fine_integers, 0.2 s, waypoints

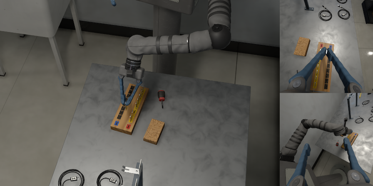R 345 -60 472, 40 77 -50, 73 -60 -33, 124. L 640 52 144, 59 4 -81, 7 -100 0, 1. Camera 1547 526 1607, -54 -24 -81, -39 92 -1
34467,-6025,47240,-21187,-7649,-9645,12400,63981,5151,14361,-29649,-1123,-9669,67

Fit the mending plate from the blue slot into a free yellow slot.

34468,-6025,47231,-21202,-7646,-9648,12400,60781,6857,14166,-29644,-1151,-9561,16
